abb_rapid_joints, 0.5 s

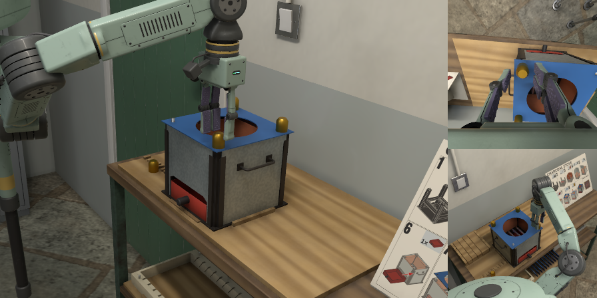R joints 70 121 -77 80 -60 106 158, 696 -194 239, 0 0 -100, -65 76 0, 44. Torso joints 604. Base. Camera 691 -1162 600, 1 92 -39, 100 0 4
MoveAbsJ [69.8,121.1,-76.6,80.2,-60.3,106.4,157.7], vmax, fine, tool0;
g_MoveTo 43.9;
Set_torso [604.3];
Set_base [0.0,0.0,0.0];

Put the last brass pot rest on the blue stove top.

MoveAbsJ [65.3,120.8,-73.6,77.5,-61.1,108.8,148.0], vmax, fine, tool0;
g_MoveTo 41.0;
Set_base [0.0,-0.1,0.0];
